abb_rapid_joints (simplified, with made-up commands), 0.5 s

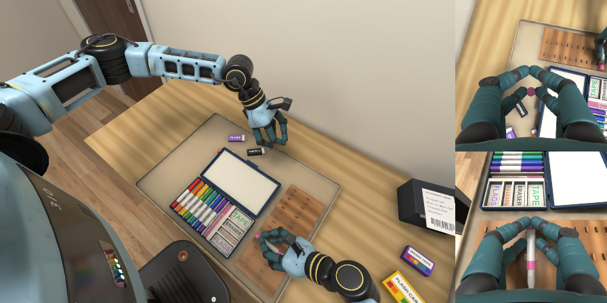R joints 51 67 -84 105 122 -49 1, 369 -147 819, -12 75 -66, 99 17 0, 0, tips 19 -7 132, 19 6 132, -19 14 132, -19 -14 131. L joints 81 33 -88 86 -85 53 -111, 560 12 940, 19 -55 -82, -94 -34 1, 0, tips 19 4 131, 19 -9 131, -19 -13 131, -19 13 131. Torso joints 693. Base. Camera 225 -176 1431, 35 43 -83, 75 -67 -3
T_ROB_R: MoveAbsJ [51.3,66.9,-84.2,105.4,122.0,-49.3,1.2], v10, fine, tool0;
T_ROB_R: g_MoveTo 0.0;
T_ROB_R: Set_thumb [18.6,-7.1,131.6];
T_ROB_R: Set_index [18.6,6.4,132.0];
T_ROB_R: Set_middle [-18.6,13.5,131.6];
T_ROB_R: Set_ring [-18.6,-14.0,131.5];
T_ROB_L: MoveAbsJ [81.0,32.5,-88.2,85.7,-84.5,53.1,-111.3], v10, fine, tool0;
T_ROB_L: g_MoveTo 0.0;
T_ROB_L: Set_thumb [18.6,3.9,130.8];
T_ROB_L: Set_index [18.6,-9.1,130.5];
T_ROB_L: Set_middle [-18.6,-12.9,131.1];
T_ROB_L: Set_ring [-18.6,13.1,131.2];
Set_torso [692.6];
Set_base [0.0,0.0,0.0];

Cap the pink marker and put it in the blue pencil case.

T_ROB_R: MoveAbsJ [52.3,68.0,-83.8,107.1,121.8,-49.9,2.8], v20, fine, tool0;
T_ROB_R: Set_thumb [18.6,-5.1,129.6];
T_ROB_R: Set_index [18.6,2.4,128.9];
T_ROB_R: Set_middle [-18.6,6.5,129.6];
T_ROB_R: Set_ring [-18.6,-7.0,129.5];
T_ROB_L: MoveAbsJ [82.0,34.9,-86.2,92.6,-81.0,56.5,-112.3], v100, fine, tool0;
T_ROB_L: Set_thumb [18.6,1.6,129.9];
T_ROB_L: Set_index [18.6,-5.8,129.4];
T_ROB_L: Set_middle [-18.6,-7.2,129.3];
T_ROB_L: Set_ring [-18.6,7.2,129.3];
Set_base [-0.2,0.1,0.0];
